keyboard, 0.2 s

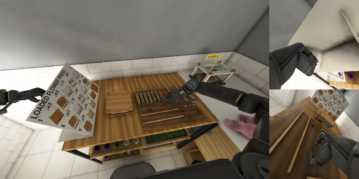R 254 541 381, 0 100 0, -100 0 7, 17, tips 14 19 91, 14 60 91, 5 37 62, -8 34 55, -18 33 50. L -510 428 333, 30 92 25, -71 39 -59, 0, tips 17 -37 68, 15 -40 104, 5 -37 63, -9 -34 56, -19 -33 51. Base. Head -10 46. Camera 1397, 0 72 70, 100 0 0

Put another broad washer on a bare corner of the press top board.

R> a2 f7 w3 x1
